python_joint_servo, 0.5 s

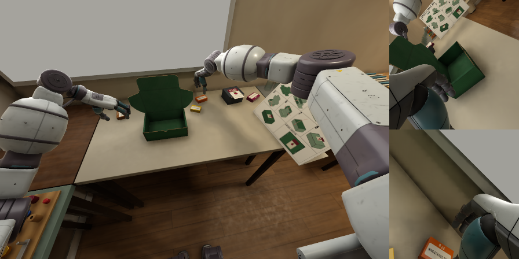R joints 106 32 -102 64 76 -42 22, 966 -198 102, 3 -8 -100, 95 31 0, 70, tips 21 13 153, 30 103 154, 6 103 154. L joints 57 41 -19 93 79 -91 -66, 727 308 138, 21 3 -98, -6 100 1, 76, tips 21 -12 153, 29 -110 154, 6 -107 154. Torso joints 504. Base. Head -10 50. Camera 175 -12 618, 63 -11 -77, -17 -98 0
right.servo_j([1.855, 0.554, -1.788, 1.111, 1.321, -0.727, 0.378])
right.gripper.move(0.070)
right.move_thumb(0.021, 0.013, 0.153)
right.move_index(0.030, 0.103, 0.154)
right.move_middle(0.006, 0.103, 0.154)
left.servo_j([0.996, 0.715, -0.328, 1.621, 1.385, -1.584, -1.148])
left.gripper.move(0.076)
left.move_thumb(0.021, -0.012, 0.153)
left.move_index(0.029, -0.110, 0.154)
left.move_middle(0.006, -0.107, 0.154)
torso.move(0.504)
base.move(0.000, 0.000, 0.000)
head.move(-0.174, 0.874)

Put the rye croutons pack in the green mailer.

right.servo_j([1.856, 0.554, -1.788, 1.112, 1.321, -0.727, 0.379])
right.move_middle(0.006, 0.102, 0.154)
left.servo_j([1.290, 0.561, -0.432, 1.024, 1.319, -1.607, -1.357])
left.gripper.move(0.072)
left.move_index(0.029, -0.105, 0.155)
left.move_middle(0.006, -0.104, 0.154)
